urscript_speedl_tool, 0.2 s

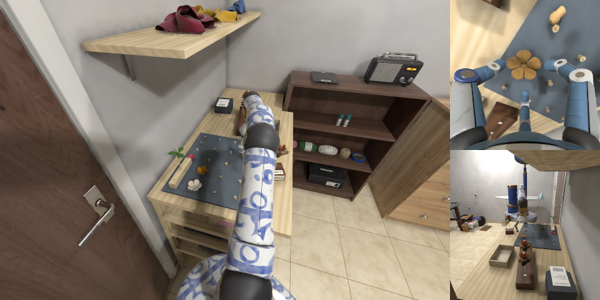R 115 583 708, 2 100 -1, -99 2 14, 73, tips 0 -45 147, 38 22 146, -38 22 146. Base. Camera 1504, 0 65 76, 100 0 0

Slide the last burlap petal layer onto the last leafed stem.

speedl(in_tool([0.004, -0.012, 0.100, 0.05, 0.04, 0.06]), a=5)
rq_move(124)
set_thumb([0.000, 0.000, 0.000])
set_index([0.000, 0.000, 0.000])
set_middle([0.000, 0.000, 0.000])
set_base([0.000, 0.000, 0.00])
